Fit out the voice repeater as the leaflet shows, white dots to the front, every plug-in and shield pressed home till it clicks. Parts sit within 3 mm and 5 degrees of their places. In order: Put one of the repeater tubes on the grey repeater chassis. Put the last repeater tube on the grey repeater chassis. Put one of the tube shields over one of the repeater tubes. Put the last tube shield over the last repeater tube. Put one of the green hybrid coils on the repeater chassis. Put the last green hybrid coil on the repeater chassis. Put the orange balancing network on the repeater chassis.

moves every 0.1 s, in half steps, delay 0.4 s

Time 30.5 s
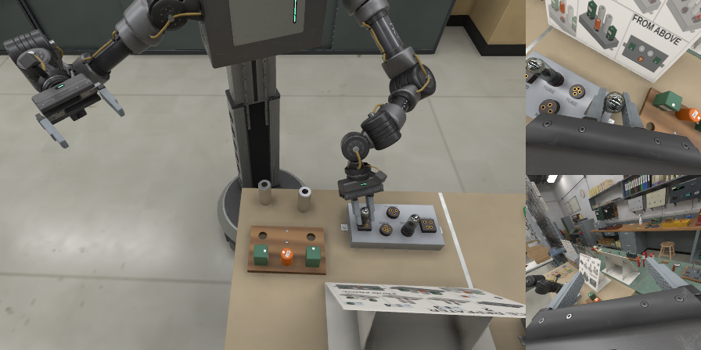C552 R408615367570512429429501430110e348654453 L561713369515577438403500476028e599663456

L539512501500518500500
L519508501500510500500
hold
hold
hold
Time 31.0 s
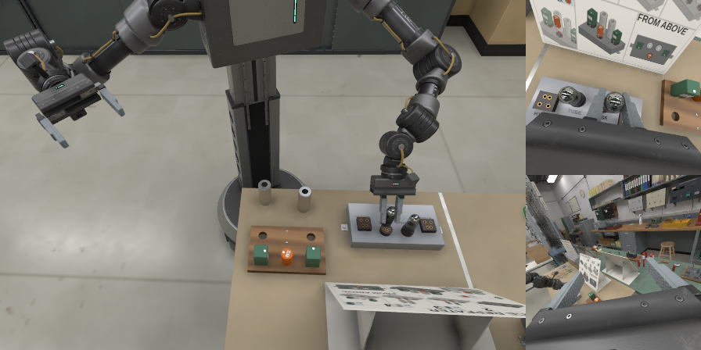C552 R409615367570512429429501430110e348654453 L577714369498577436400500504028e617654465

hold
L500510500
L500520500
L498524499
L500520500
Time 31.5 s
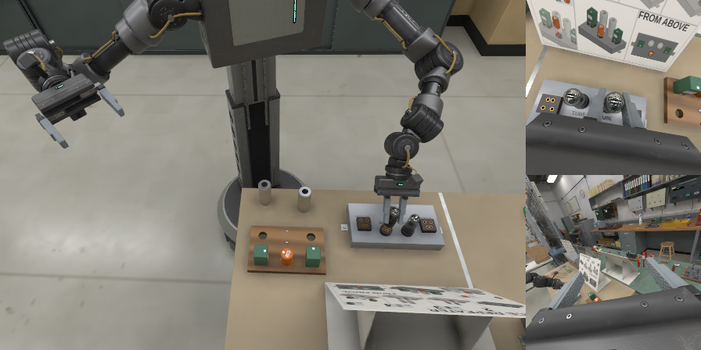C552 R408615367569512429428501430110e348654453 L579715370496577436400500507028e618653467

L500516500
L500514500
L500512500
L499512502
hold
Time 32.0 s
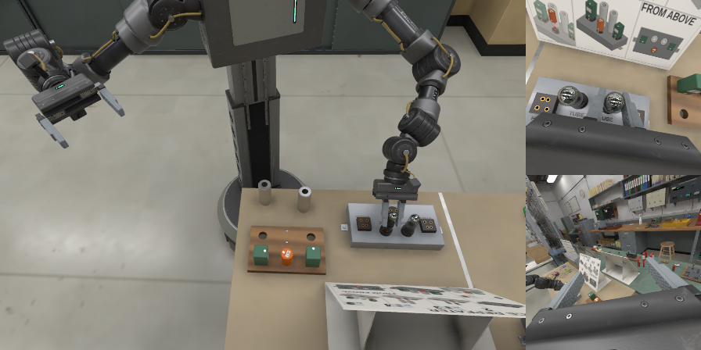C552 R408615367569512429428501430110e348654453 L579720369496577436400500506028e617655467

hold
hold
hold
hold
L499508497
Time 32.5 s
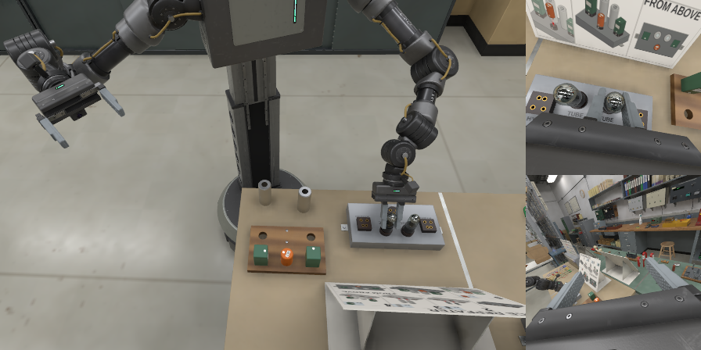C552 R408615367569512429428501430110e348654453 L579722369496577436400500506028e616656467

L499516497
L500520496
L500526496
hold
L499526493
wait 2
L499514497
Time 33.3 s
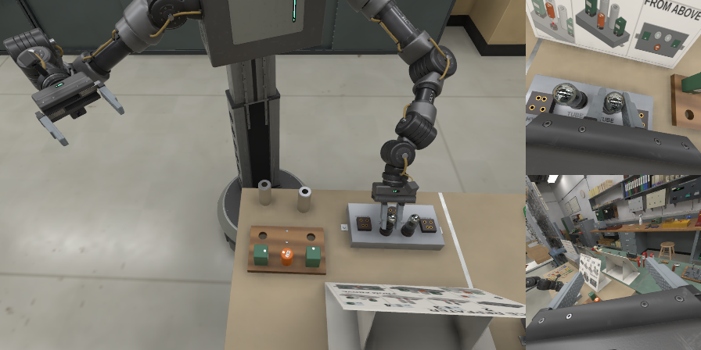C552 R408615368570511429429501430110e348654453 L579723369496576435400500506028e615657467

L500504500
L500498500
L499494502500500500500
hold
hold
hold
